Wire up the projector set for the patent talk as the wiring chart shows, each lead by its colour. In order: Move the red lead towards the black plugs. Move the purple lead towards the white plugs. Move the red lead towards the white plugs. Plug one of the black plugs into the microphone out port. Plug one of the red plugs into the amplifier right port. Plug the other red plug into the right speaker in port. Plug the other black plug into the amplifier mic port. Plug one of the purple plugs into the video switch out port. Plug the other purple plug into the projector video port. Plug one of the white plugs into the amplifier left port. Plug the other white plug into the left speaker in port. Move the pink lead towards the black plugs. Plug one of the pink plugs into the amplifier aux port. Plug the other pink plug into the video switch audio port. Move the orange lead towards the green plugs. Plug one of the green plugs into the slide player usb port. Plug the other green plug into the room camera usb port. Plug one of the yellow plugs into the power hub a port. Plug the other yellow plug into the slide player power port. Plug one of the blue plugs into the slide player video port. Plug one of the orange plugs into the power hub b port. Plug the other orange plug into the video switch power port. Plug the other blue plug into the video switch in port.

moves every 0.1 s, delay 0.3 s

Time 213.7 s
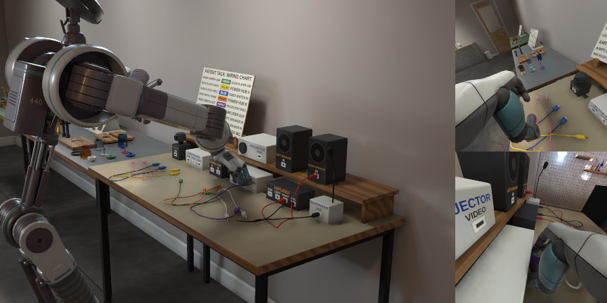C515 R518684816536592513548493413007t519538632i526577637m509556578e483599728 L406630875521597515558500419020t524470634i525413635m508446593e300551849

Rt503493501i499511499m500499507
Rt504497501i499509499m500500507
Rt505499501i500502499m500500508
Rt505499501i500497500m500500507
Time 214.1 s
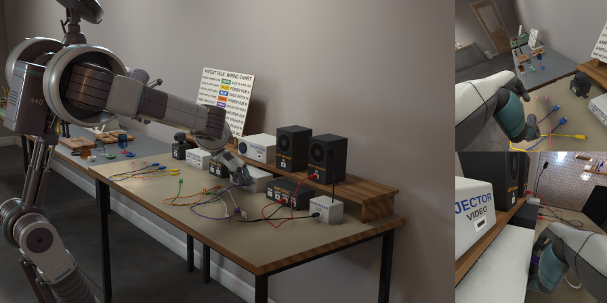C515 R519684816536592513548493413017t520532632i526585636m509555583e483599728 L406630875521597515558500419020t524470634i525413635m508446593e300551849

Rt506498501m500500506
Rt506498501m500500503
Rt506498501
Rt506498502
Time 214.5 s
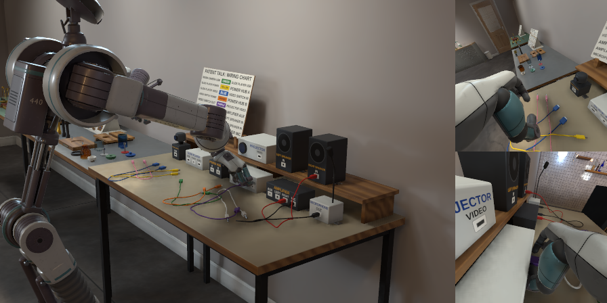C515 R518684816536592513549493413017t521532633i525585635m509555592e484599728 L406630875521597515558500419020t524470634i525413635m508446593e300551849

R501497502t507498502
R500493500
R495485497
R488475491t506498500
R480468481500499501500e527476482
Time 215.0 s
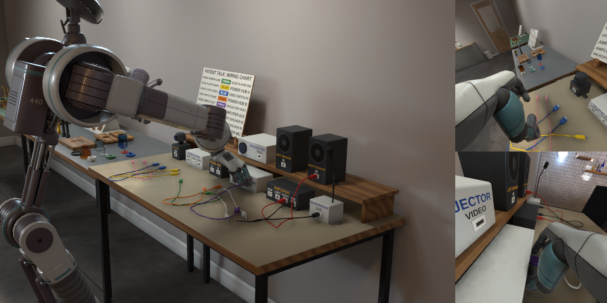C515 R518684816536592513549493413017t523532634i525585635m509554593e484599728 L406630875521597515558500419020t524470634i525413635m508446593e300551849

R475467469501495501500t498501499e536465473
R478471456500490501500t496502499e542459463
R486479447500485502500t496502500e543465451
R494487442500481502500t497501500e542479439
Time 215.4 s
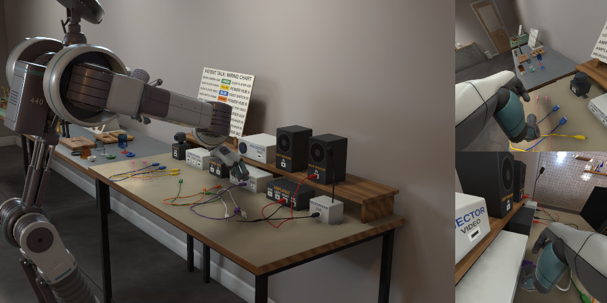C515 R512674811536592514550494414019t529530634i525585635m509554593e494590721 L406630875521597515558500419020t524470634i525413635m508446593e300551849

R500492442500479502500e539485431
R502496442500478502500
R503499442500478502500
R502504443501478502500
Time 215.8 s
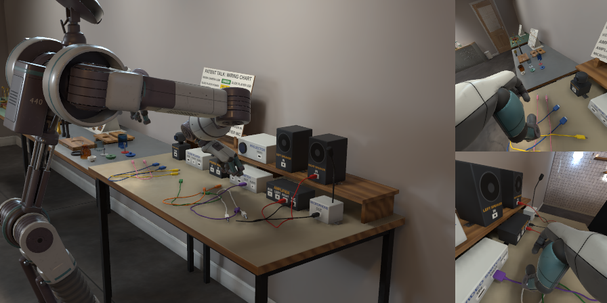C515 R507666791531592523568495427017t525532634i525585635m509554593e510580698 L406630875521597515558500419020t524470634i525413635m508446593e300551849

R502509444501478503500
R503513444500479503500
R503516445500479502500
R502520452500481502500
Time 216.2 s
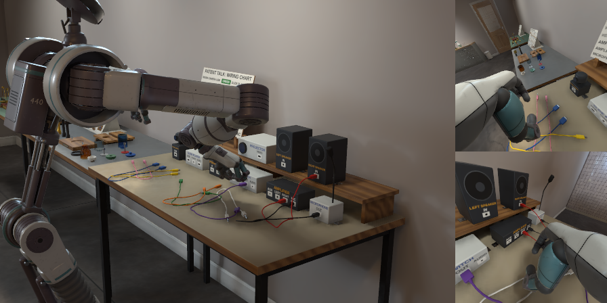C515 R507667769521592532587497451017t524532634i525585635m509554593e520573670 L406630875521597515558500419020t524470634i525413635m508446593e300551849

R501525464500485502500
R501526478500490501500
R501523492500495501500
R501515500500498500500
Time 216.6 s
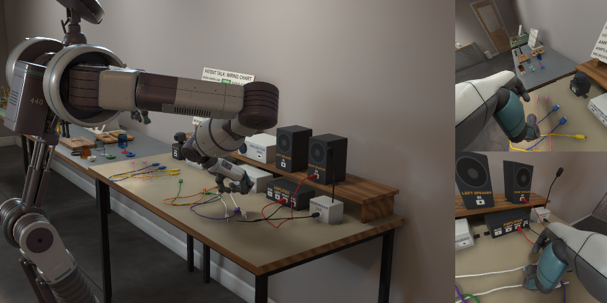C515 R507674748509593536597500477017t524532634i525585635m509554593e522571646 L406630875521597515558500419020t524470634i525413635m508446593e300551849

hold
hold
hold
hold
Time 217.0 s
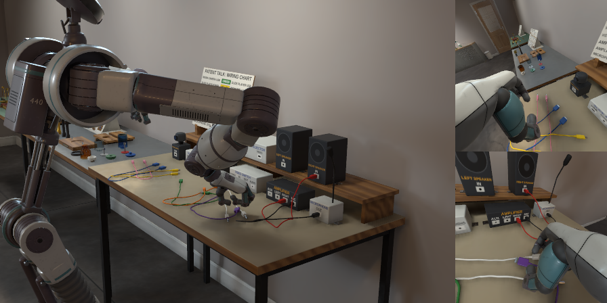C515 R507682745505593537599501484017t524532634i525585635m509554593e521574643 L406630875521597515558500419020t524470634i525413635m508446593e300551849

R501501502500501500500
R503503505e500500507
R504505509500503500500e500502512
R505508511501504500500e499506515
